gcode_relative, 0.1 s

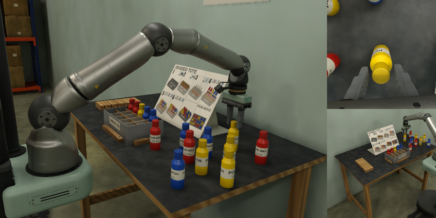R 694 -96 112, 0 0 -100, 0 100 0, 42. Base. Camera -97 -867 482, 50 82 -28, 86 -52 1

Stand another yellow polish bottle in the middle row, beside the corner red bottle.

G91 G1 X0.0 Y0.0 Z0.0 A0.0 B0.0 C0.0 S1.6
